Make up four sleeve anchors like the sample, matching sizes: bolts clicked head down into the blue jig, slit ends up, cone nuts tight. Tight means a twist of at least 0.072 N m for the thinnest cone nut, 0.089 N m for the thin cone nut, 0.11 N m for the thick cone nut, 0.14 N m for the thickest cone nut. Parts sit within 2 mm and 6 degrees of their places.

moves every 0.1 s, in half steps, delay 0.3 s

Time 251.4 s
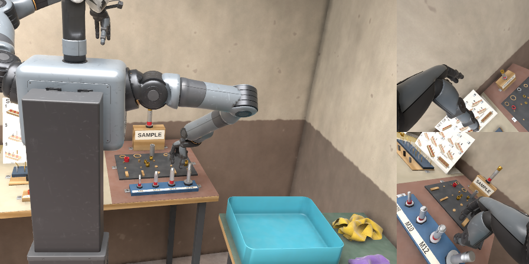C522 R494692636491599494441499580021t517521624i526572625m506544573r487540565e545592555 L408571666500600501513501401096t517513622i529394623m506393625r482393621e340547591

R410516561499482502500
R408520557498482503500
R407522555499482502500
R405522551499482502500
R406522550499482502500
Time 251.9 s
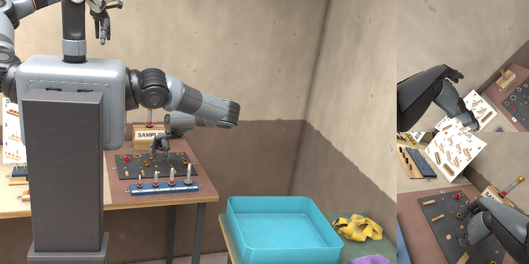C522 R471695655490599489427500568021t517520624i526572625m506544575r487540566e533611574 L408571666500600501513501401096t517513622i529394623m506393625r482393621e340547591

R408522547499482502500
R415522544499482502500
R429520535499484502500
R447516525499486502500
R472508514
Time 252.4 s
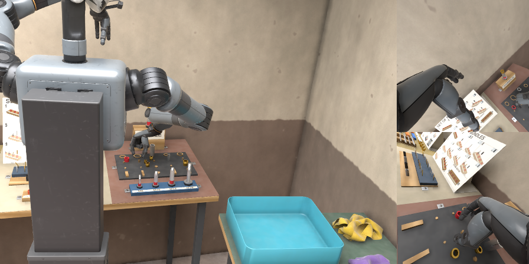C522 R448701668490598485417500556021t517520624i526572625m506544575r487540566e509622592 L408571666500600501513501401096t517513622i529394623m506393625r482393621e340547591

hold
hold
hold
hold
hold
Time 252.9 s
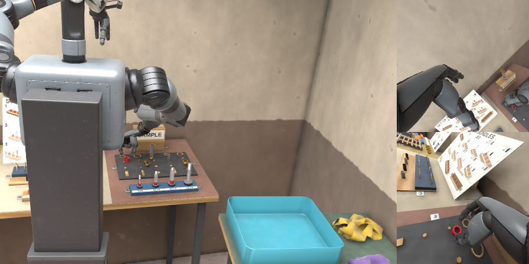C522 R433705675491598482411500546021t517520624i526572625m506544575r487540566e491623599 L407572666501600501513501401096t517513622i529394623m506393625r482393621e340547591

R497516500
R499532502
R500532500
R500522500
R500512500
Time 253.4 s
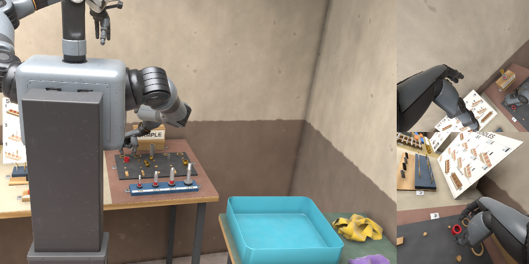C522 R433705675491598483411500546021t517520624i526572625m506544575r487540566e491624599 L408571666501600501513501401096t517513622i529394623m506393625r482393621e340547591

hold
hold
Rt500504500i500498500
Rt500506500i499496500
Rt500506500
